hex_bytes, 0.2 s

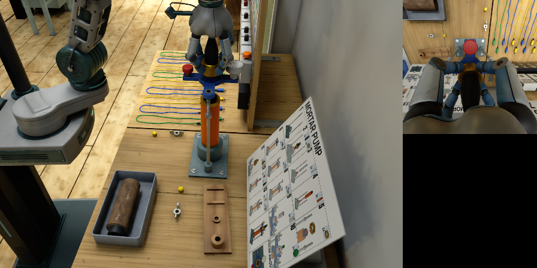R 18 449 777, 0 100 0, 77 0 64, 45, tips 0 -30 156, 31 0 157, 0 33 157, -32 0 157. Base. Camera 794, -1 67 74, 100 1 0

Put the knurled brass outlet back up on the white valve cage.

8047FD80B800800800D028008008008008008008008008007FF8007F4800800800
